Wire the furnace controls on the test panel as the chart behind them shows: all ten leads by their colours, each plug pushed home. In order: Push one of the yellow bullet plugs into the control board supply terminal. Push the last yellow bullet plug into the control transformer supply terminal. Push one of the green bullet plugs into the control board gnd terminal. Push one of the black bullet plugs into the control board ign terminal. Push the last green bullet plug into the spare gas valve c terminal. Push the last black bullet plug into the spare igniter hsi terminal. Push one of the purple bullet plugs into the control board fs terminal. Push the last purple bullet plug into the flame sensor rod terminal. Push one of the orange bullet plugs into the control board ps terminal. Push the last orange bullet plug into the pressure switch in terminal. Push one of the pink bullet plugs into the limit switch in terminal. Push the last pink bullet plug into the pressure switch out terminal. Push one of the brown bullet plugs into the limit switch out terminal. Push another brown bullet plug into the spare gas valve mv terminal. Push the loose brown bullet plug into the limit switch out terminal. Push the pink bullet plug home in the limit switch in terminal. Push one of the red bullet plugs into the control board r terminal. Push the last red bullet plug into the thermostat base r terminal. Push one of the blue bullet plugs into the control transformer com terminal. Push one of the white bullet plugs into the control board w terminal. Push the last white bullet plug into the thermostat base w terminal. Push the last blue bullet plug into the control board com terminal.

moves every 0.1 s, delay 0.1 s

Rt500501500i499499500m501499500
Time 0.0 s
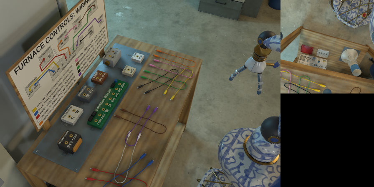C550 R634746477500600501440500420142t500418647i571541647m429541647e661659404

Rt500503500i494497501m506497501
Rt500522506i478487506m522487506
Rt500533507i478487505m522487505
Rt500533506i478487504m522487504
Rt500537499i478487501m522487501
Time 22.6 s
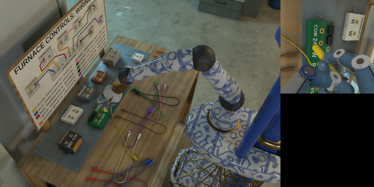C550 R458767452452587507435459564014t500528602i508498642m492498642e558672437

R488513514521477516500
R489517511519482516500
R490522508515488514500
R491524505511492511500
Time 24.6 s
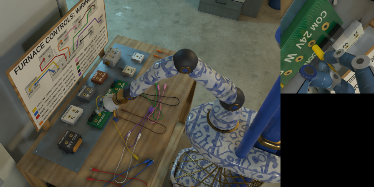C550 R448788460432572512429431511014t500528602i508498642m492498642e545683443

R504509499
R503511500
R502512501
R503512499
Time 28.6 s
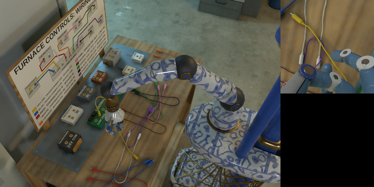C550 R477780420515596477424526560024t500528602i513508646m486507646e542687437

R508520483484503476500
R507519488485501481500
R507519490488500485500
R506517491492499491500
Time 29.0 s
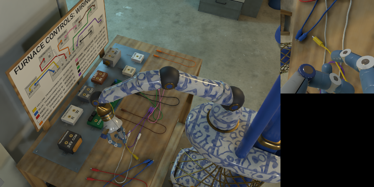C550 R482788410543580458442560555024t500528602i513508646m486507646e530705440

R505515492496500495500
R504508495498500498500
hold
hold
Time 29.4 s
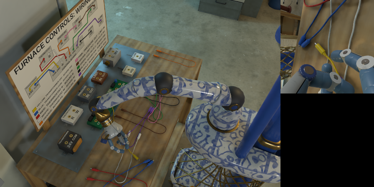C550 R485793407551572452448570550024t500528602i513508646m486507646e526714441

hold
R506502498
R512505496500501500500e505488495
R519508493
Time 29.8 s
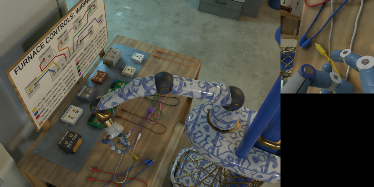C550 R486794406551572452448570550024t500528603i513508646m486507646e527713441

R522510492500501500500
R521512493500502500500
R516513495
R510512497
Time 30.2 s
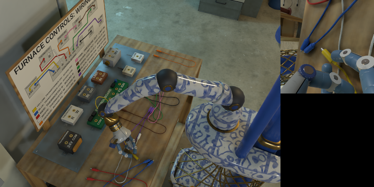C550 R495799403549572451450570551024t500528602i513508646m486507646e529707440

R505509498
R502505499
Rm500502501
Ri500504502m500504502
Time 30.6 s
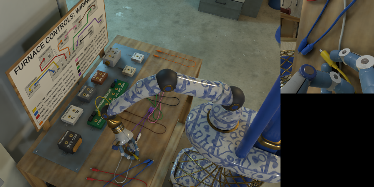C550 R497802403549572451449570551022t500528603i513505645m487506646e529707439

Ri501506503m500506503
Ri489499499m511499498
Ri480493488m520492488
Rt500500499m519493488
Ri482496488
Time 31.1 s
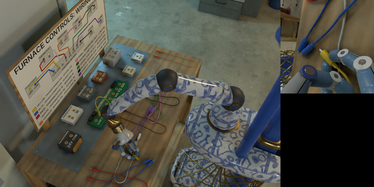C550 R497802403549572451449570551019t500528603i511504646m489504646e529707439

Ri484500491m516499491
Rt500500501i484501492m516500492
hold
Rm516500492
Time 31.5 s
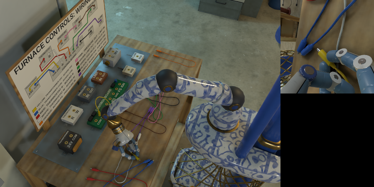C550 R497802402549572451449570551017t500528602i511502644m489501644e529707439

hold
hold
hold
R499492500
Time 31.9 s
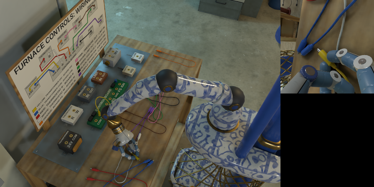C550 R497802402549572451449570551017t500528603i511502644m489502645e529707439

R498484501500500501500
R495475501502502505500
R491470501504503509500
R485469502505504510500
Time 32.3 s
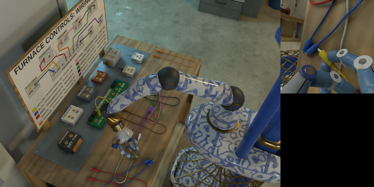C550 R496796403547574451448568552018t500528603i511503644m489502645e532702439

R483475502504503509500
R488486502502502505500
R496495501
hold
